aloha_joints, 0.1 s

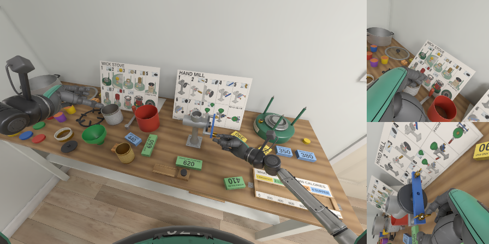R joints -8 38 -16 100 102 -23 41, 459 -143 158, 26 96 1, 84 -23 -50, 20, tips 15 24 124, 15 75 126, 7 44 75, -10 40 66, -21 39 60. L joints -16 53 20 134 37 -56 94, 469 301 366, 58 -58 -57, -71 -70 -1, 96, tips 15 12 123, 21 -106 124, 4 -106 125, -13 -107 122, -28 -104 102. Torso joints 447. Base. Head 0 46. Camera 82 0 648, 70 0 -72, 0 -100 0
[-0.279, 0.928, 0.349, 2.344, 0.647, -0.977, 1.639, 1.00, 0.015, 0.012, 0.123, 0.021, -0.106, 0.124, 0.004, -0.106, 0.125, -0.013, -0.107, 0.122, -0.028, -0.104, 0.102, -0.140, 0.656, -0.279, 1.742, 1.772, -0.410, 0.723, 0.21, 0.015, 0.024, 0.124, 0.015, 0.075, 0.126, 0.007, 0.044, 0.075, -0.010, 0.040, 0.066, -0.021, 0.039, 0.060, 0.447, 0.000, 0.000, 0.000, -0.002, 0.798]

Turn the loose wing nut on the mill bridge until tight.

[-0.281, 0.928, 0.351, 2.345, 0.648, -0.977, 1.638, 1.00, 0.015, 0.012, 0.123, 0.021, -0.106, 0.124, 0.004, -0.106, 0.125, -0.013, -0.107, 0.122, -0.028, -0.104, 0.102, -0.180, 0.671, -0.274, 1.783, 1.762, -0.390, 0.735, 0.21, 0.015, 0.024, 0.124, 0.015, 0.073, 0.125, 0.007, 0.044, 0.075, -0.010, 0.041, 0.066, -0.022, 0.039, 0.059, 0.447, 0.000, 0.000, 0.000, -0.003, 0.798]
